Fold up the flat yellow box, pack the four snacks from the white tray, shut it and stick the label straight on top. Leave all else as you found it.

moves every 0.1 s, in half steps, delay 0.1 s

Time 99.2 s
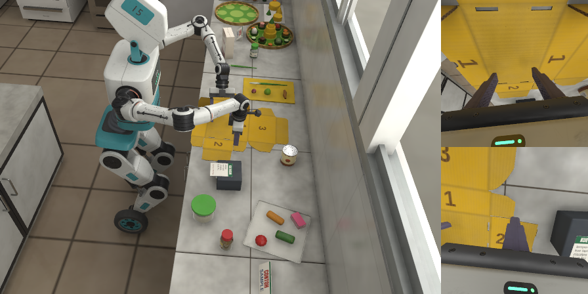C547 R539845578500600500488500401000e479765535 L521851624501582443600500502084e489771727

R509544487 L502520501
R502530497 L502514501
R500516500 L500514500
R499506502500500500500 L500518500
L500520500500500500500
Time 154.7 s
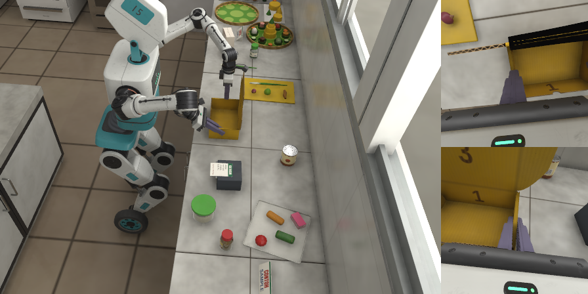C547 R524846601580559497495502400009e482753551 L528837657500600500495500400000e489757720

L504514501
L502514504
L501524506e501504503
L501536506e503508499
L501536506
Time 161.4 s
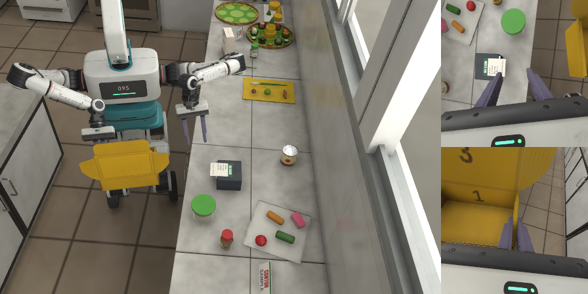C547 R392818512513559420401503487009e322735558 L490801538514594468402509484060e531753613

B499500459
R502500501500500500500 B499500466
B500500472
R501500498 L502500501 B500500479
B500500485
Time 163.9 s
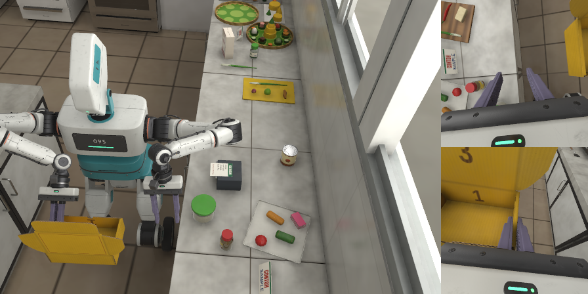C547 R369818432499560420400503504009e308735489 L470801440508594466400509501060e523753508

hold
hold
hold
hold
hold
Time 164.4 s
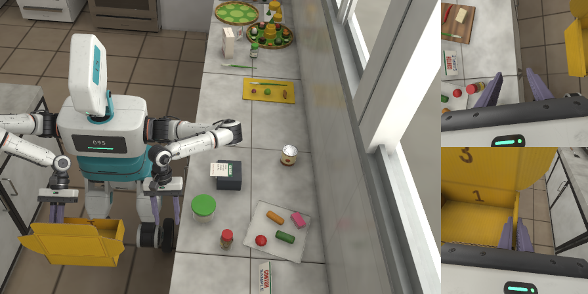C547 R369818431499559420400503504009e308735488 L470801440508594466400509501060e523753507

R540504493500498500500 L545510508503500499503
R581510487500496500500 L589520514507500497504
R598512486500496500500 L610526518508498496500
R595510487498496499500 L606524518508498496506
R594510486498494499500e586512476 L603522518508498496500
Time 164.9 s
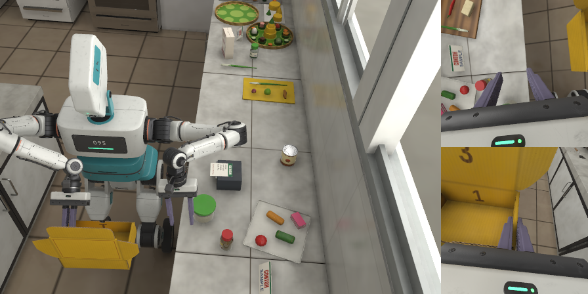C547 R383820429499560420400502502009e322736481 L485805442509595469401510501063e530762514

R595512484500494500500e583514481 L606522518508498496500
R594514486500494500500e578520485 L606524518508500496500
R593518487498494499500 L604524517508500496503
R588528487498494499500 L606522518506498494500
R583542488498494499500 L606522518506498494500
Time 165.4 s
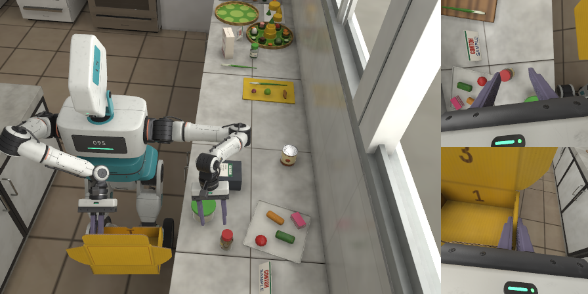C547 R408824425502559420400501498009e345741476 L514811447512596476401513502069e535775526

R573556491498494499500 L604522517508498496500
R564564494498494499500e547572476 L604522517508498496500
R548554496e523578472 L604522517506498494500
R533540498501496498500e510566478 L604524517506498494500
R521526497e505538489 L604522517508498496500
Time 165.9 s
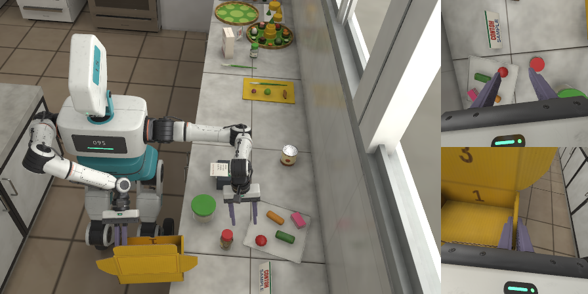C547 R427838422505559419400501494009e361758471 L543818452515597483401516501069e536782532

R511516498e511520498 L605522515508498496500
R506508499e507510500 L605522515507500493500
L603522516506500494500
L585516513505498496500
L563510506503498495500
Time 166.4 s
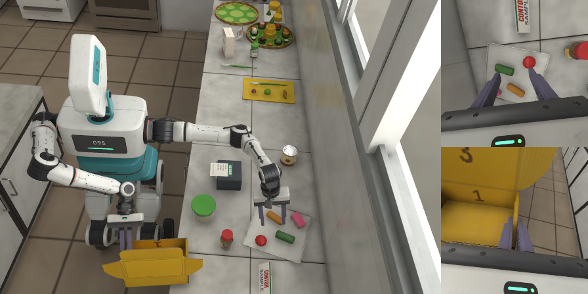C547 R431842422507559420400501493009e362764469 L572824457518598490402518502069e536782531

L541506503
L525504502502500497500
L512502501
hold
hold
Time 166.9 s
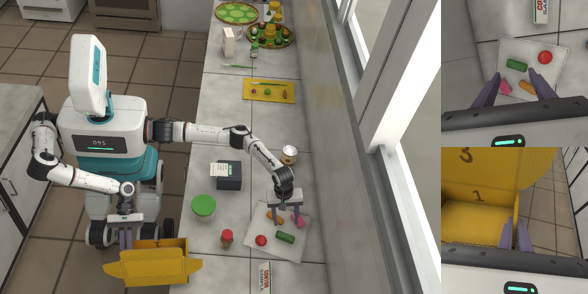C547 R431842422507559420400501493009e362763469 L582826458520598493402520502069e536780528

L504516498496466507500
L508532498492434516493
L508540498492422519500e493484474
L507538500493420517481e493480471
L508536498494420516500e492486466
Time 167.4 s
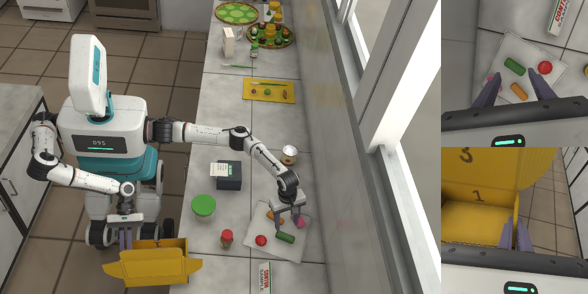C547 R431842422507559420400501493009e362763469 L584832458513599496408511463062e535778524

L508536498497422515500e490496457
L508544498500426514500
L508544498501436513500
L506526499500462507500
L503508499
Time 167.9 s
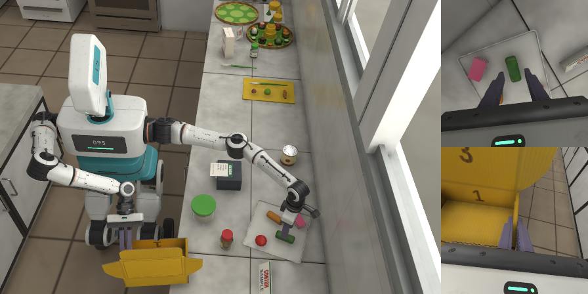C547 R431842422507559420400501493009e362763469 L586843458501600499454500411050e532776511

hold
hold
L502518501
L502536504
L503544502
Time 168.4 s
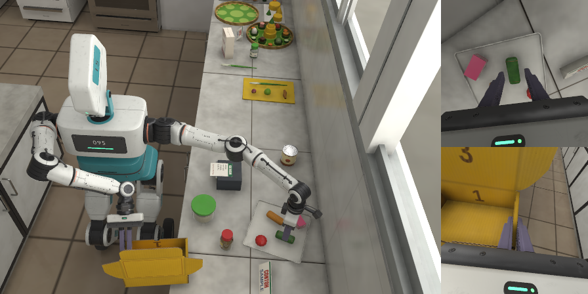C547 R431842422507559420400501493009e362763469 L586846458500600499459499409050e531777510

L500542500500500500497
L498530499
L500518500
L500508500500500500496
hold
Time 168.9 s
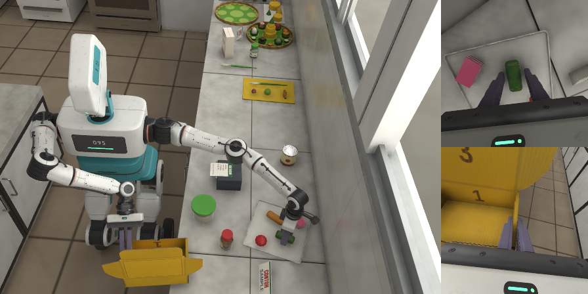C547 R431842422507559420400501493009e362763469 L586855458500600499459500409047e531781510

L500500500500500500497
hold
L502500501500500500497
hold
L500500500500500500497
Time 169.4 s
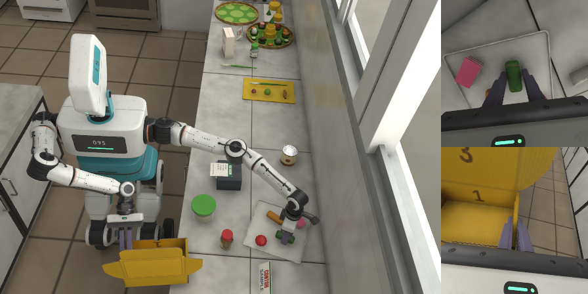C547 R431842422507559420400501493009e362763469 L587855458500600499459500409040e531781509

hold
L500500500500500500497
hold
L500500500500500500497
hold
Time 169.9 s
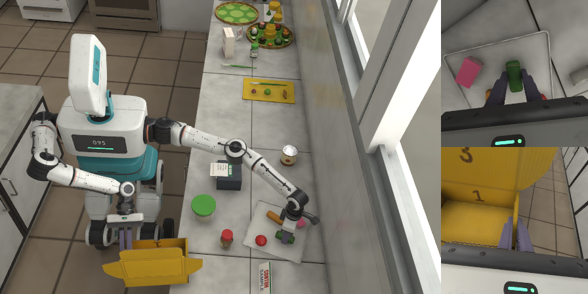C547 R431842422507559420400501493009e362763469 L587855458500600499459500409033e531781509

hold
L500492500
L500452500500500500497
L497408498500500500496
L486388496500508500509
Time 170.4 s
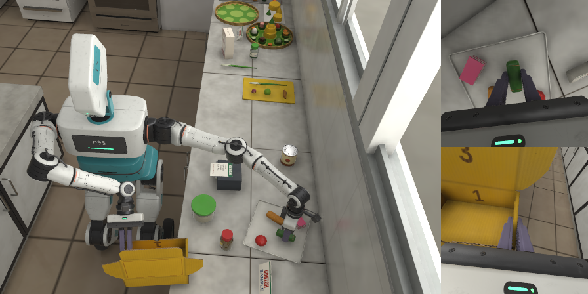C547 R431842422507559420400501493009e362763469 L587848458500600499459500409030e531780510

L473394494500516500497e502456511
L446424483500524500496e508474532
L421456474501528498509e512496539
L406478468503530499500e508506532
L394488465501530503497e506506516
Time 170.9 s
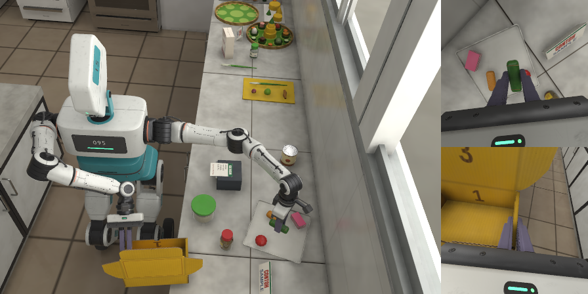C547 R431842422507560420400501493009e362763469 L573828453502600499442500419028e533773516

L389494464501530503509e502498508
L389496464501532503500
L390498463501532503500
L390500463501532503500
L390500463501532503500
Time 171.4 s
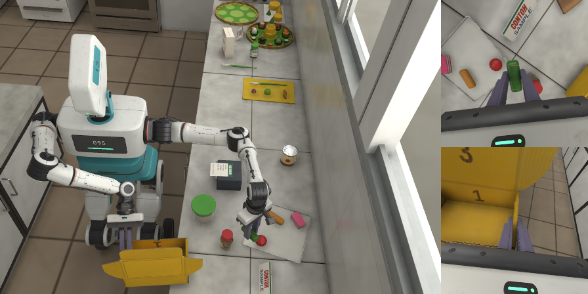C547 R431842422507559420400501493009e362763469 L543826444501600500421501439029e533772518

L390500463499532502500
L390500463499532502500
L390500463501532503500e478474457
L392502464502530501500e471468450
L392504464500530500500
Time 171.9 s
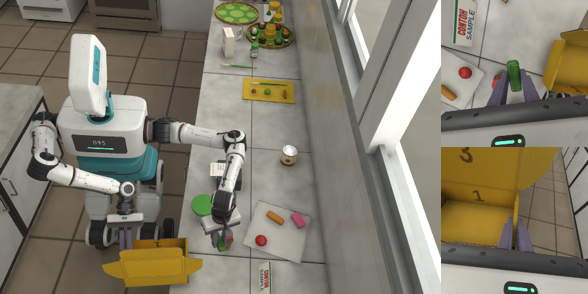C547 R431842422507559420400501493009e362763469 L513826433501600500406501466029e529768508

L392506464499532502500
L392508464499532502500
L395512463499522502500
L396514464499512502500e451484443
L424520473499506502500
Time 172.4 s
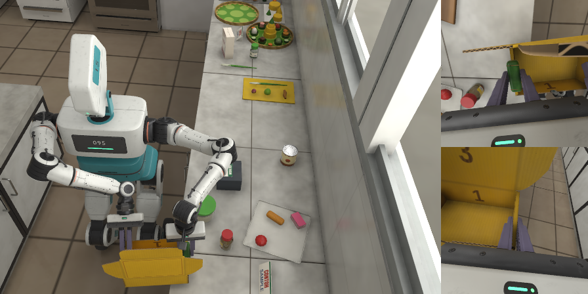C547 R431842422507559420400501493009e362763469 L484829424500600500400500490029e519763493

L457528486
R502500501 L484522494
L496508499500500500500
hold
hold
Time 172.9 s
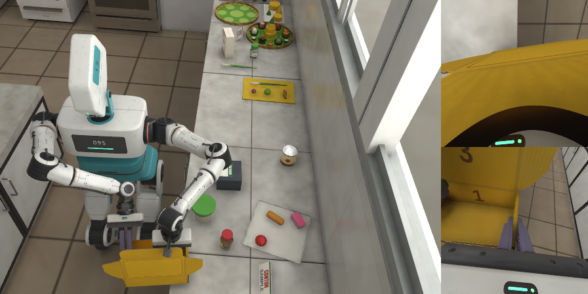C547 R431842422507559420400501493009e362763469 L475833421500600500400500492029e513762486

L501546498
L501588498
L503584499e503526495
L502554501
L500532500
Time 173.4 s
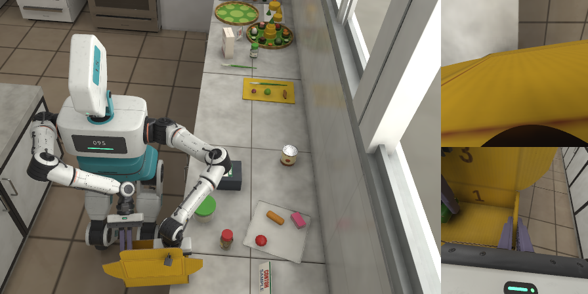C547 R431842422507560420400501493009e362763469 L475848421500600500400500492029e513767484

L500520500500500500513
L500510500
hold
hold
hold
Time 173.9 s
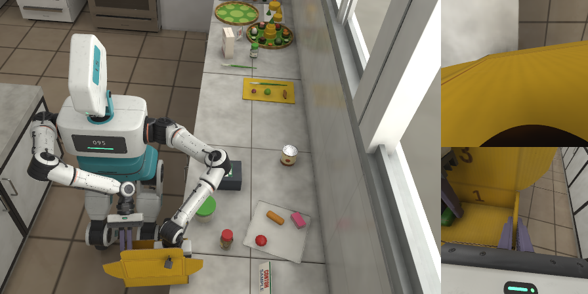C547 R431842422506560420400501493009e362763469 L475852421500600500400500492042e513769484

hold
L500490500
L500450500
L502408501
L518396509e509462523
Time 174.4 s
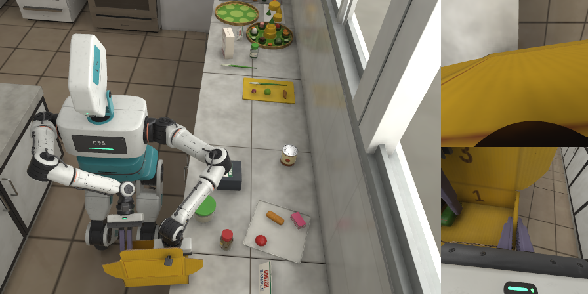C547 R431842422506560420400501493009e362763469 L475845421500600500400500492042e513768484

L541408518e518468534
L570440528e534488547
L594472536500500500508e546506557
L605488541
L605492544501500498515
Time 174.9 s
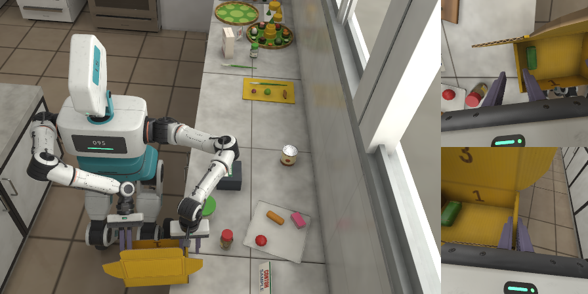C547 R431842422507560420400501493009e362763469 L493827427500600499400500492042e521762495

L604494543
L605496541501500498507
L608498541
L606500542500500500504
L605502541
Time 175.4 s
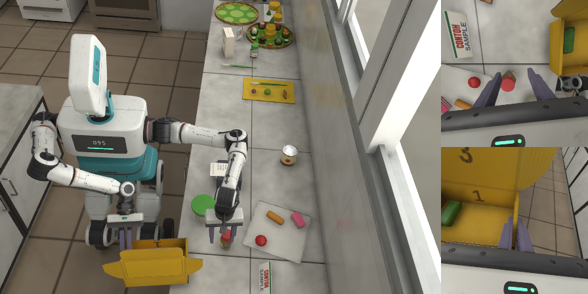C547 R431842422506560420400501493009e362763469 L522826439500600499400500492068e531770512

L605508541501500498500
L600524541
L595542537
L589560533
L578570531
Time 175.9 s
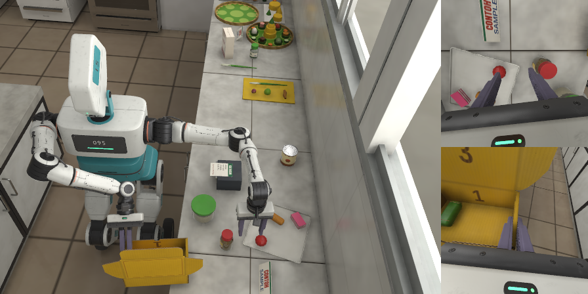C547 R431842422506560420400501493009e362763469 L549833450500600500400500492068e535777522

L559558523
L540540515
L519520508
hold
L500498500
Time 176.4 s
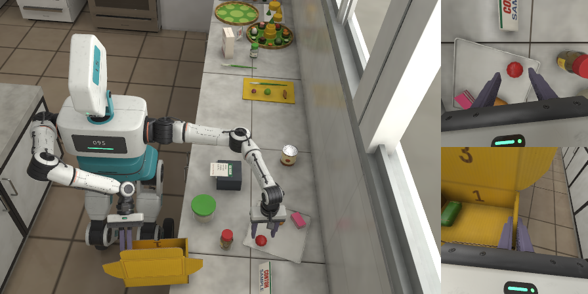C547 R431842422506560420400501493009e362763469 L561845455500600500400500492068e536781525

hold
L500502500
L500518500
L498536499
L498544499
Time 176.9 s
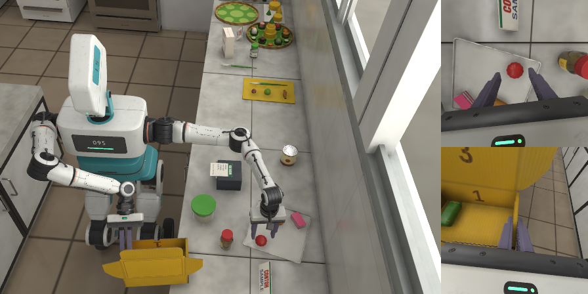C547 R431842422506560420400501493009e362763469 L561847455500600500400500492068e536781526

L498540499500500500497
L500530500500500500496
L500518500
L500508500500500500497
hold
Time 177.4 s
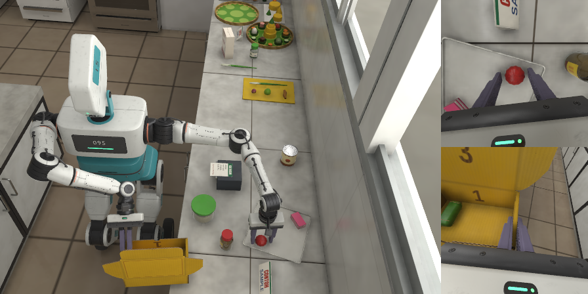C547 R431842422506560420400501493009e362763469 L561855454500600500400500492061e536782525

L500500500498500499497
hold
L500500500499500502497
hold
L500500500500500500497
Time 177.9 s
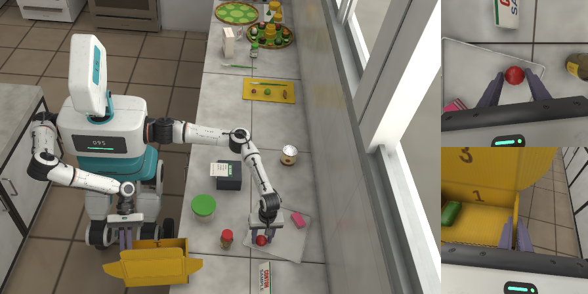C547 R431842422506560420400501493009e362763469 L561856454500600499400500492055e536782526

hold
L500500500500500500497
hold
L500500500500500500497
L500492500
L500452500
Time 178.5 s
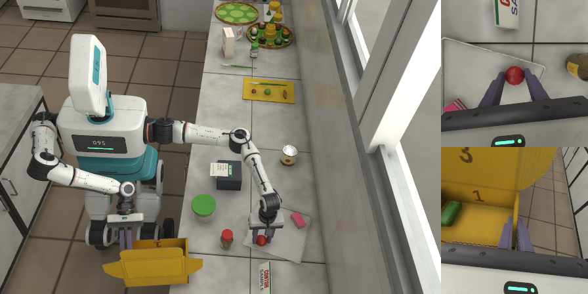C547 R431842422506560420400501493009e362763469 L561856454500600499400500492049e536782525

L497408501500500500496
L490388501500500500509
L478392497
L446420488
L412450480
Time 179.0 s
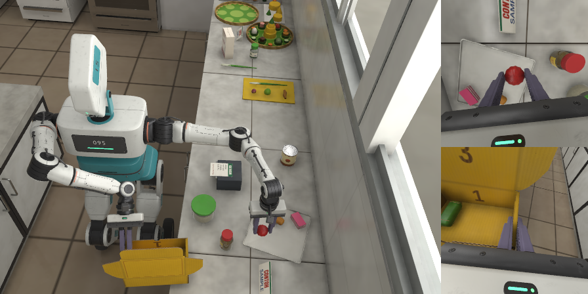C547 R431842422506560420400501493009e362763469 L559833454500600499400500492049e536780525

L396476476
L390490477e496488485
L389498476e494482479
L387500475
L387502475
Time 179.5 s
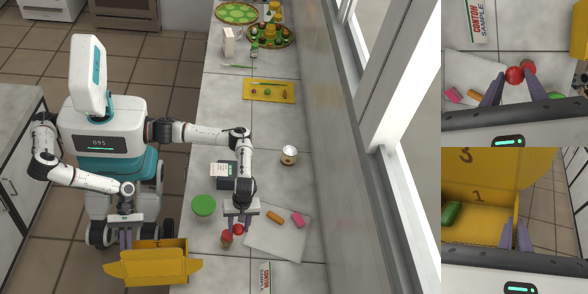C547 R431842422506560420400501493009e362763469 L532826448501600499400501492049e535776521

L387504475
L387504475
L387504475e477472448
L387504475e472468445
L389506476
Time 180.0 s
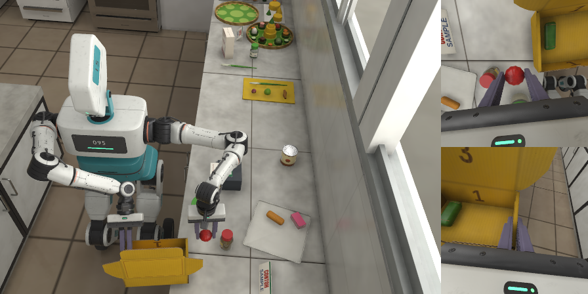C547 R431842422506560420400501493009e362763469 L501827441501600500400501492049e530771510

L389508476
L390508474
L390510474e448478434
L396512476e446482437
L426520484e461492457
